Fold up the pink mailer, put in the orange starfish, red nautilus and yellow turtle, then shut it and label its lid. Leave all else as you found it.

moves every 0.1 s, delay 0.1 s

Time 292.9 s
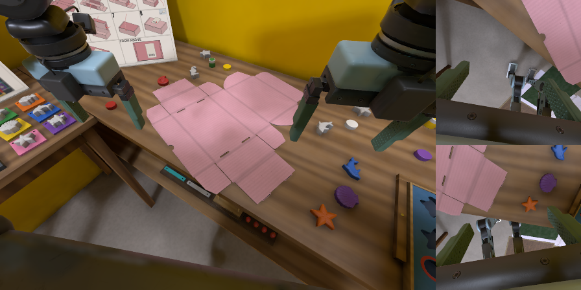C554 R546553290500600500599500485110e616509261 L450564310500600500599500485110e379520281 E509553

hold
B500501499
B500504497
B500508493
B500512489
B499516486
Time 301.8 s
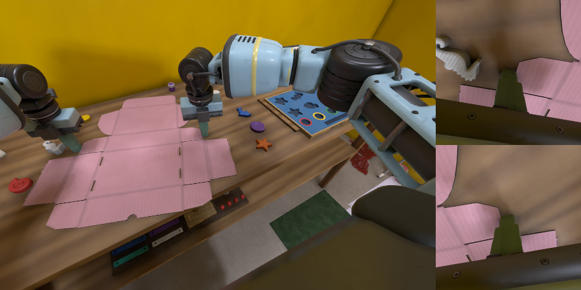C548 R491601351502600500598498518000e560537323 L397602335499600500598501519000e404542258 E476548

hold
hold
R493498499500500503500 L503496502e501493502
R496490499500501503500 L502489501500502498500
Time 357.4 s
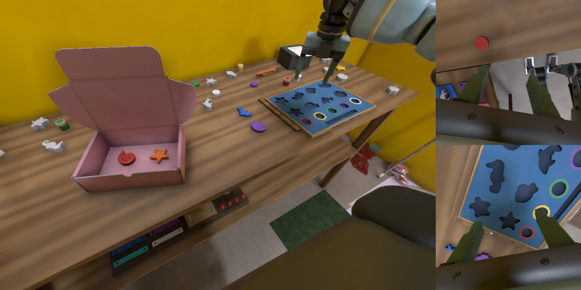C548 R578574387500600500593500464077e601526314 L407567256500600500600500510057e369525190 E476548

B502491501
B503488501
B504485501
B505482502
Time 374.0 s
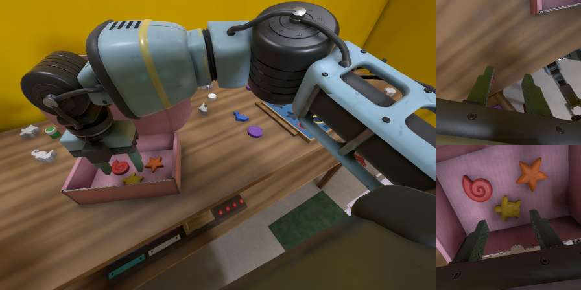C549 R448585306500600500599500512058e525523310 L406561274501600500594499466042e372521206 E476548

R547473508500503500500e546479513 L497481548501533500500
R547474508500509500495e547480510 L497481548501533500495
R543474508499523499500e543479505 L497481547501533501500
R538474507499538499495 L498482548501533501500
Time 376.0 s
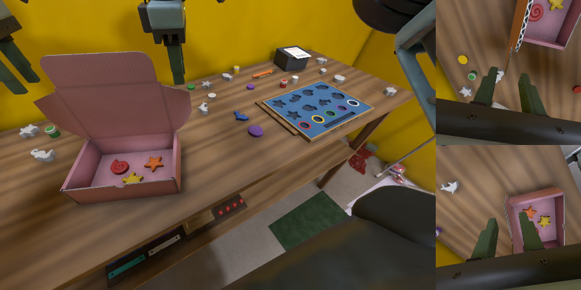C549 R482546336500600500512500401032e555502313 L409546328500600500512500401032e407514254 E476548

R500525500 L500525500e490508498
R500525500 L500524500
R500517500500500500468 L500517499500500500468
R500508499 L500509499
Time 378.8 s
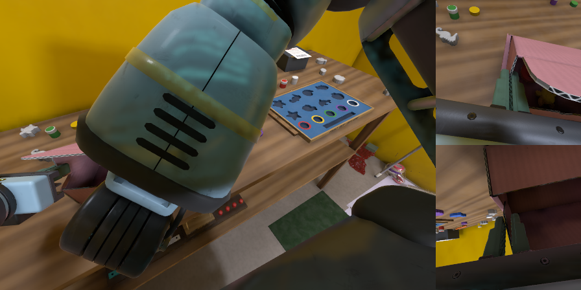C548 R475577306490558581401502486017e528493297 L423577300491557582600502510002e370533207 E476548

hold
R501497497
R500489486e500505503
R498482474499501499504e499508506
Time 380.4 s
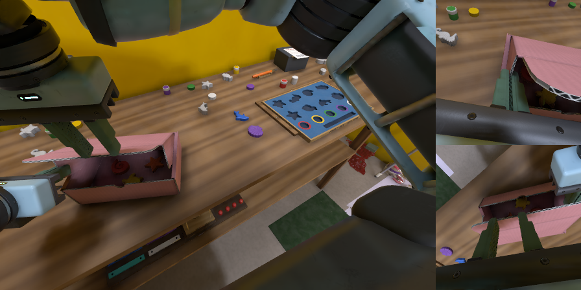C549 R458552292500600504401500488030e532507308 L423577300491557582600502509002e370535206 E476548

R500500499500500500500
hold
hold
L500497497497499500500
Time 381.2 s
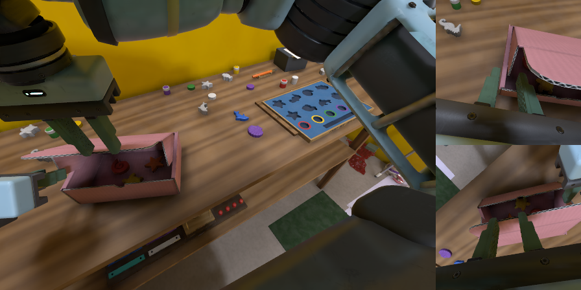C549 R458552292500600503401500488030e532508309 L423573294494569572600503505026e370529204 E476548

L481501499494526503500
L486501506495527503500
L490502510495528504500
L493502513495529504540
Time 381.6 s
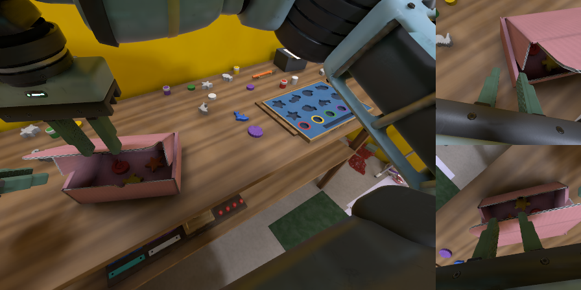C548 R458553292500600503401500488030e532508309 L416573295517575564594507467026e368529192 E476548

L497502516494530504540
L501502519494531504540e503509534
L505504521494535505540e507512546
L506507521493539505539
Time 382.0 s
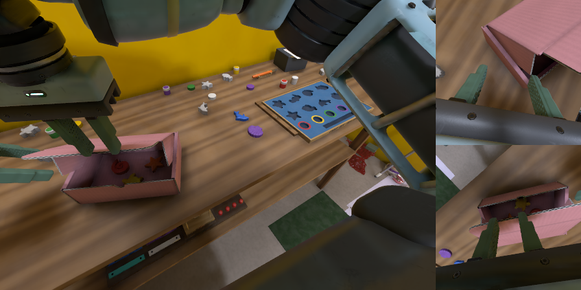C548 R458552292500600503401500488030e532508309 L415574302537582545570507429069e369529202 E476548

L508509520493541505500
L511516516493541505500
L509519510495531504500
L504518504498515503500
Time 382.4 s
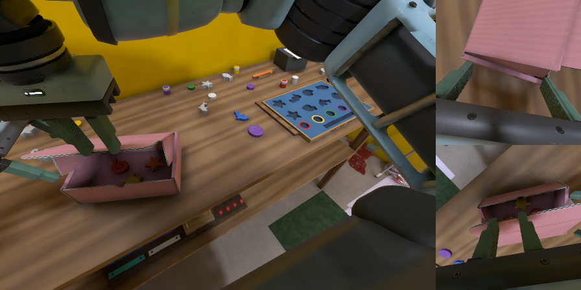C548 R458552292500600503401500488030e532508309 L419579309548587510518501402101e377533225 E476548

L500518500e502503504
L499518499
L499514500500499500500
hold
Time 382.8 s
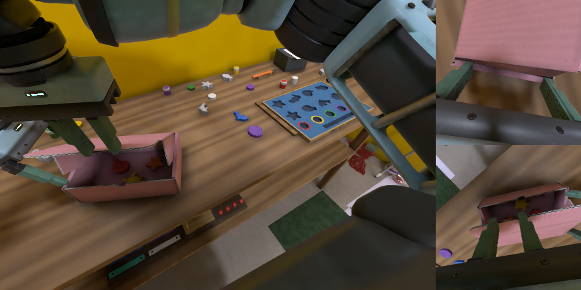C548 R458553292500600504401500488030e532508309 L419585310547588505511500401100e379535231 E476548

hold
hold
R500504500
R500520493500501500500
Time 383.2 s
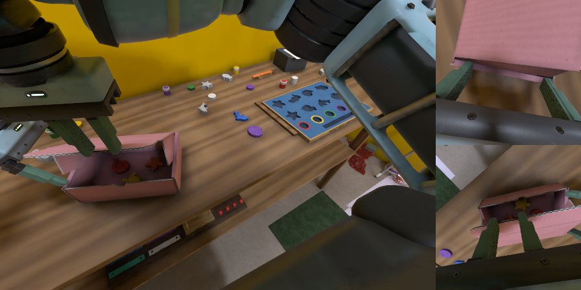C548 R458553292500600504401500488030e532508309 L419585310548588505511499401100e379536231 E476548

R500538486
R500549486500501500500
R500552490
R500553495
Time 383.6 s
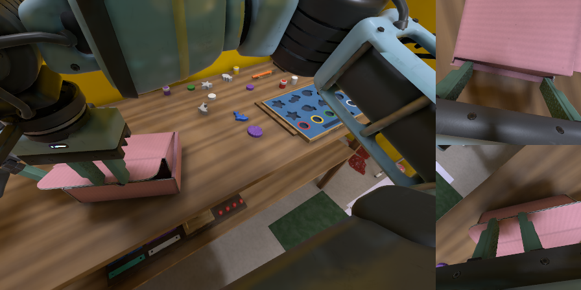C548 R458568286500600503401500490030e531514311 L419585310548587505511499401100e379536232 E476548

R500553498
R499548500
R499541501
R499535500e497513502
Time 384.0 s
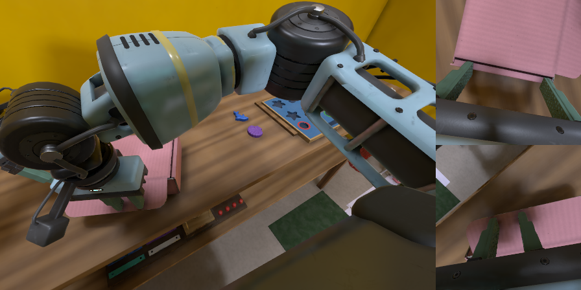C548 R458588285499600504401500490030e529524313 L419585310548588505511499401100e379536231 E476548

R500529501e496511500
R500507502
R499486504
R499474507
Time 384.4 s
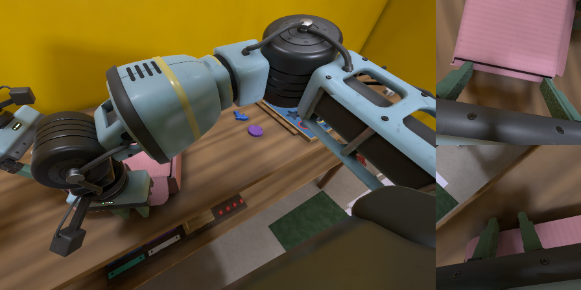C548 R459594284500600503401500489030e528528314 L419584310548587505512499401100e379536231 E476548

R498472510
R498475514
R497479517
R497485520
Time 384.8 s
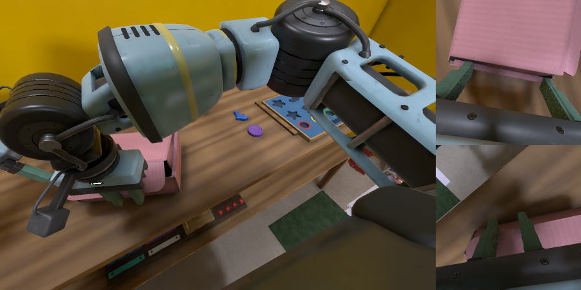C548 R458584287500600503401500489030e530523313 L419584310548588505512499401100e379536231 E476548

R497492521
R497498520
R498502518
R498509513
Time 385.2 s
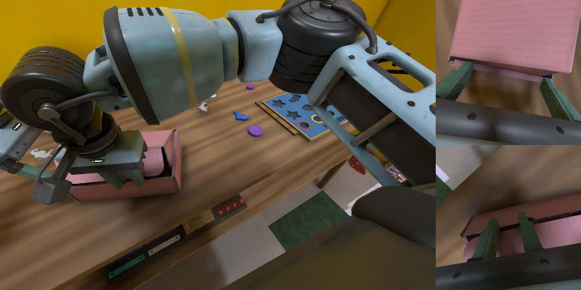C548 R457581294500600503401500489030e531522314 L419584310548588505512499401100e379536231 E476548

R499515507 L499509501500501502504
R499512503 L496489507
L494465516e510482512
L500447526e518474522
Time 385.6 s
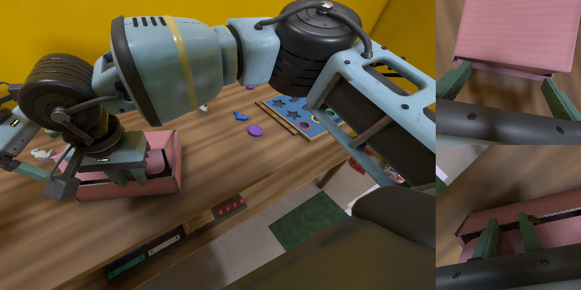C548 R457583296500600503401500489030e532524314 L418580312547588505511499401104e380535232 E476548

R500507502 L509450529e525475527
L520472522e521484522
L525496511
L519519502
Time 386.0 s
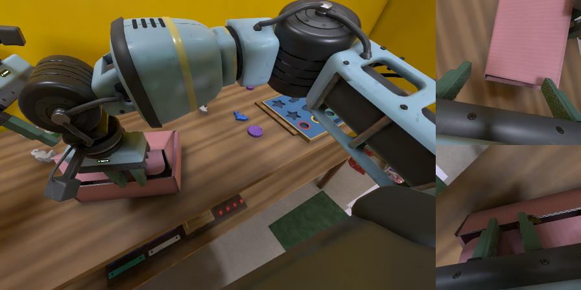C548 R457584296500600503401500489030e531524314 L424564321546588505511500401104e388526242 E476548

R500506501 L508531498
R500501497 L501533497
R501494492 L500530497
R501487486 L500526498e495510494
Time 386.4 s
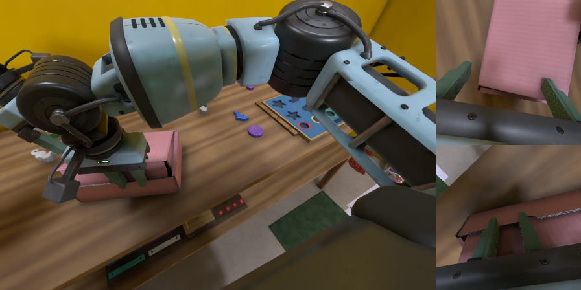C548 R457584295500600503401500490030e532523314 L428576320547588505511499401104e388531242 E476548

R504482483500498500470 L500522498e496508495
R515476491501489501500 L500518499e497508496
R529472503502480503500 L500514500e498507497
R540479512502475503500 L500508501e500502500
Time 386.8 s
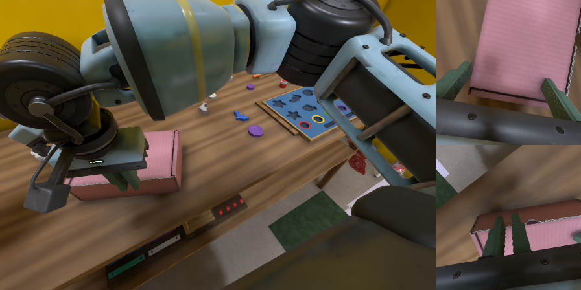C548 R462574291498600505402499479004e534519314 L428583319547588505511499401104e387534241 E476548

R546491517503473503500 L500504502501500501500
R548497519503473503500 L501487505503499501500
R549499520502474503500 L504470511507497503500
R549498519502474502500 L511468521514494507500
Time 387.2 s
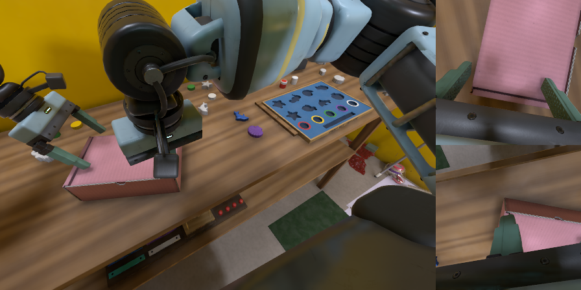C549 R482571298490599507418496443000e556519320 L428580321546589507513501401104e387534241 E476548

R549498519503474502500 L518479529519490510460e503482500
R548498519503474503500e563511493 L521490535522489511460e505482502
R549499519502474503500e564513488 L521494537523489511460
R549498519503474503500e561515483 L522495537523489512460
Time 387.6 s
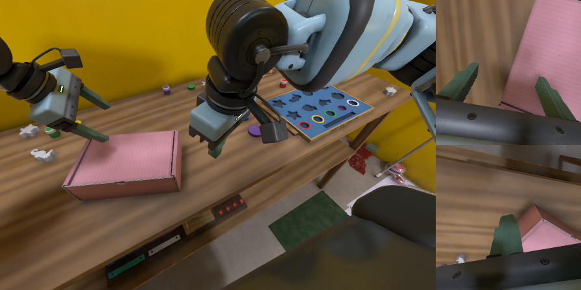C549 R503570306483598505446495416000e583524320 L435572333530588537523531408078e388526241 E476548

R549499519503474502500e556515479 L522496536523488512461
R548499519503474502500e553514475 L523497537523488511500
R548498520502473503500e550512471 L522496537523489511500
R549498519502473503500 L522497537522489512500
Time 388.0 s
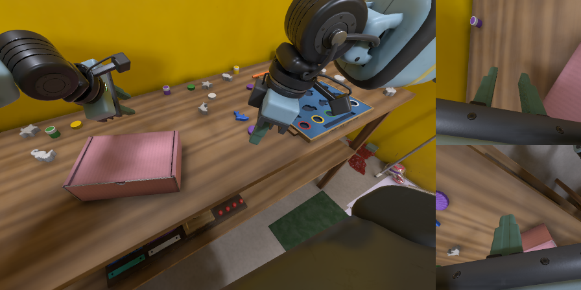C548 R523569314477597502482497402000e609530311 L445571349507573568529563428032e396520247 E476548

R546498518503475503500 L521495535521489511500
R529500511502484501500 L513497522514493507500
L503499508
hold
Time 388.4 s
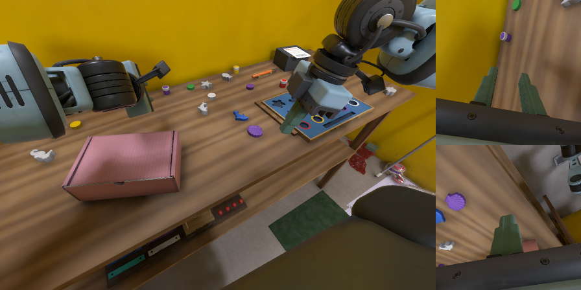C549 R539568320474596497511500401000e624535299 L452569360491555583527582449032e407522257 E476548

hold
hold
B500498500
B501496499
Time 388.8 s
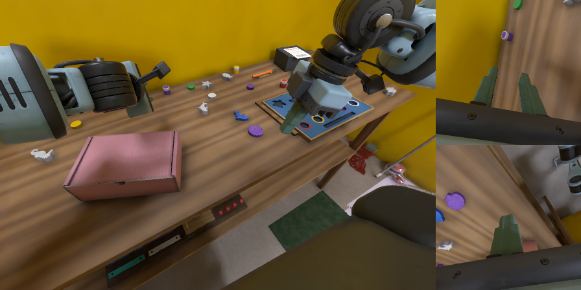C548 R539568320474597497511500401000e624534300 L452569360490555583527582449032e408522257 E476548

B502494499
R501500501 B502491498
B502488498
B503486498
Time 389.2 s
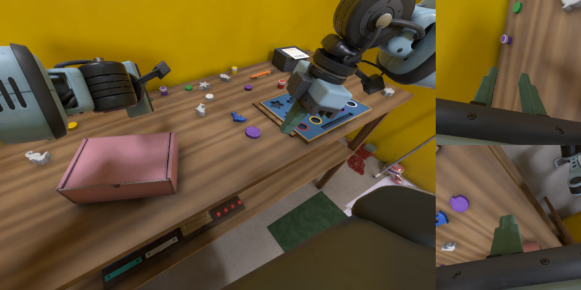C548 R539568320475597497510500401000e623534299 L452569360490555583527582449032e408522257 E476548

B504483497
B504481497
B504479496
B505476496
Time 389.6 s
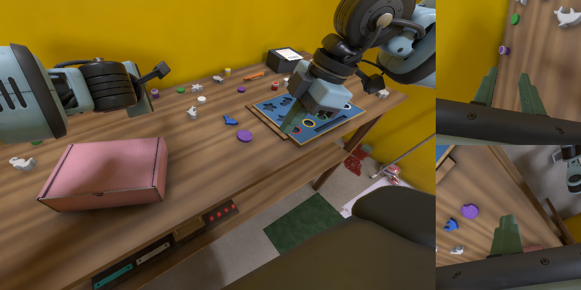C549 R539568320475597497510500401000e623534299 L452569360490555583527582449032e407522257 E476548

B506474495
B506472495
B506470495
B507469495
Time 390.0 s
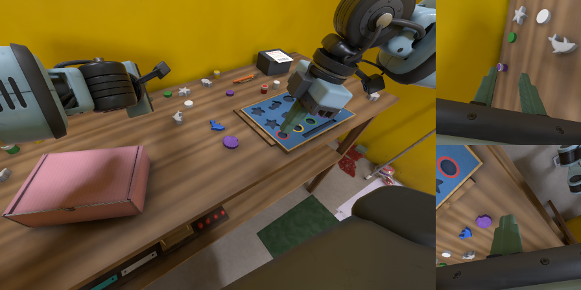C549 R539568320475597497510500401000e623534299 L452569360490555583527582449032e407522256 E476548

B507467495
B507466494
B508464494
B508463493
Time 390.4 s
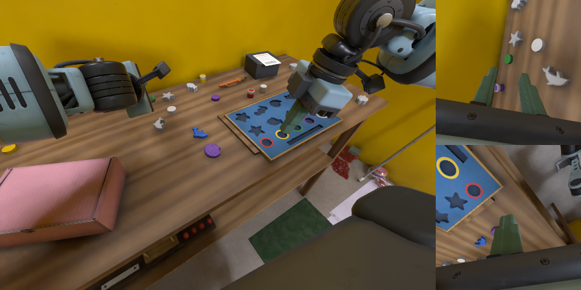C549 R539568320475597497510500401000e622534299 L452569360490555583527582449032e406522256 E476548

B508462493
B508461493
B508460494
B508460493
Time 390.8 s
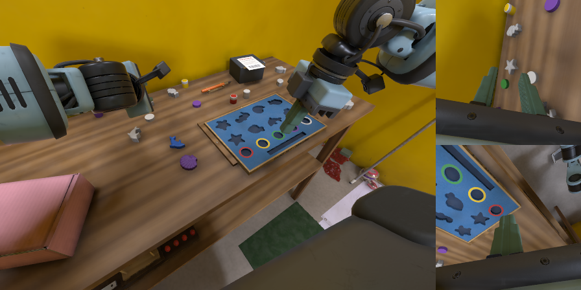C548 R539568320475597497510500401000e622534299 L452569360490555583527582449032e406522256 E476548

B509460493
B509459493
B509459493
B508460493
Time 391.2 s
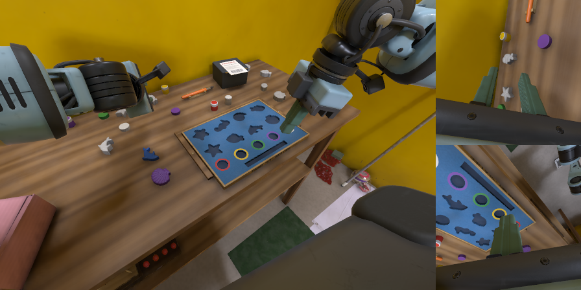C549 R539568320475597497510500401000e622534298 L452569360490555583527582449032e406522256 E476548

B508460493
B508460493
B508461493
B508462494
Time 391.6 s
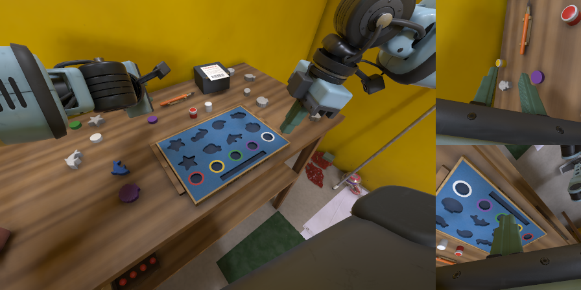C548 R539568320475597497510500401000e622534299 L452569360490555583527582449032e406522256 E476548

B508463494
B508465494
B507466494
B507467494
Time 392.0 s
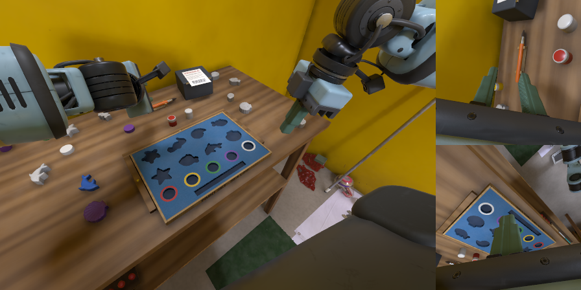C549 R539568320474597497510500401000e622534299 L452569360490555583527582449032e406522256 E476548

B507469495
B506471495
B506473495
B505474495
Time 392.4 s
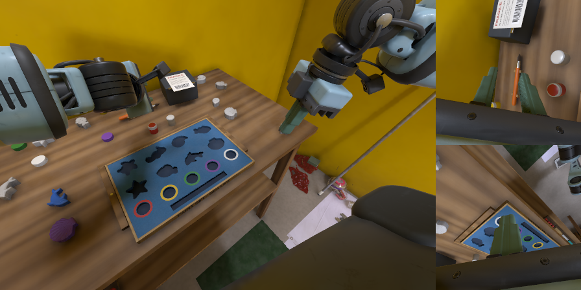C549 R539568320475597497510500401000e623534299 L452569360490555583527582449032e407522256 E476548

B505477496
B505479497
B504481497
R499500500 B503484497
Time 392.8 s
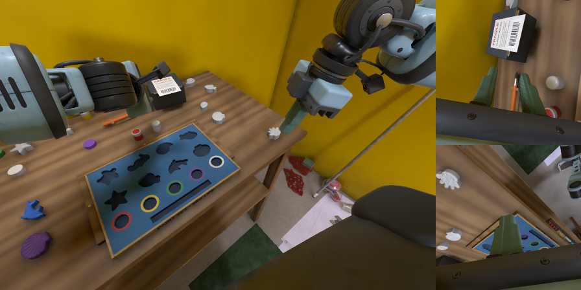C548 R539568320474597497510500401000e623534299 L452569360490555583527582449032e407522257 E476548

B503487497
B503489498
B502491499
B501494499
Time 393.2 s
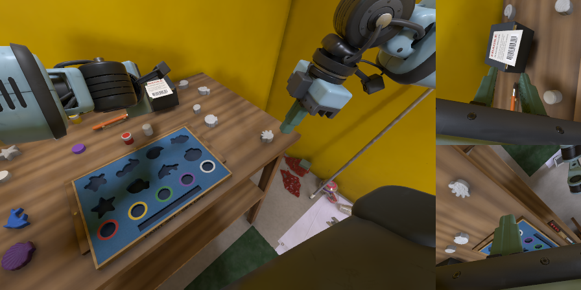C548 R539568320474597497510500401000e623534299 L452569360490555583527582449032e408522257 E476548

B500497499
hold
hold
hold
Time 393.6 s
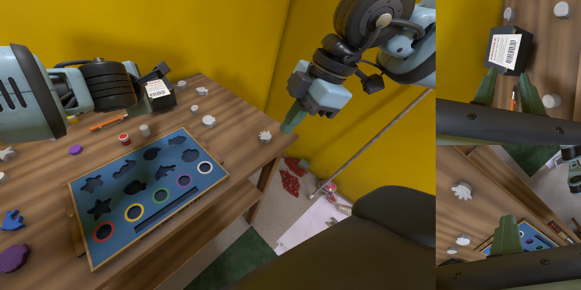C548 R538568320475597497510500401000e624534300 L452569360490555583527582449032e408522257 E476548

hold
L502511511506500503500
L504523521512500507500
L506529526514500508500
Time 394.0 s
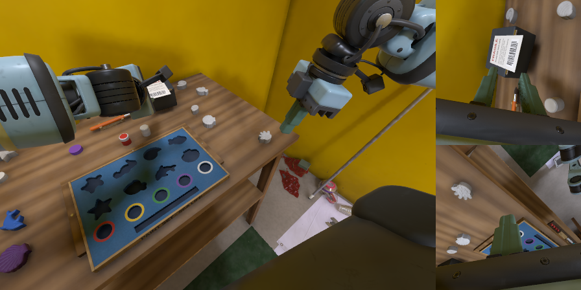C548 R539568320475597497510500401000e624534300 L453572363489550586525585454032e409524259 E476548

L506525526515500507500
L502518524512500506500
L498510522508500505496
L496504517
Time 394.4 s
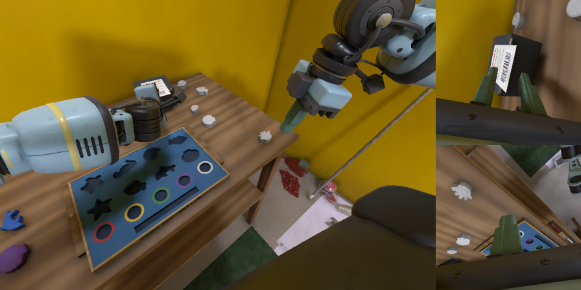C548 R539568320475597497510500401000e624534300 L454582374485532594516594470032e416538264 E476548

L497503511
L499500505501500500500
hold
L500500500
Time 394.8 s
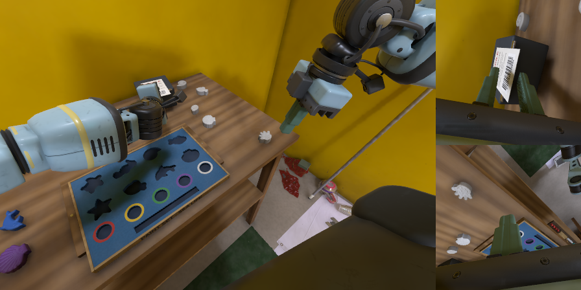C548 R538568320475597497510500401000e624534300 L453582378484529594514595473028e420541266 E476548

L500500500500500500472
Le501496500
hold
hold
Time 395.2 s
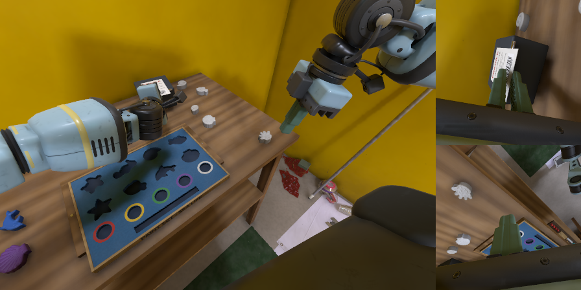C548 R539568320475597497510500401000e624534300 L453582378484529594514595473003e420541266 E476548

hold
hold
L500504500
L500497500498500499500
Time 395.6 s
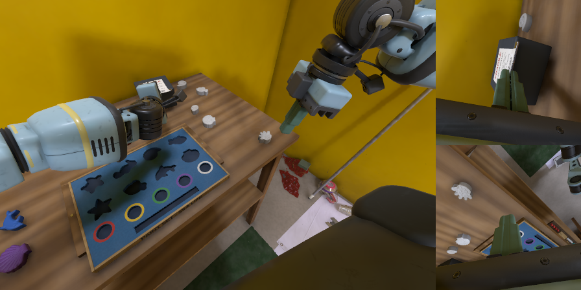C548 R539568320475597497510500401000e624534300 L453581378484528595514596474000e420541266 E476548

L500487501
L499471502
R497500500 L498461501
R480500504 L497460492500502500500e488470492
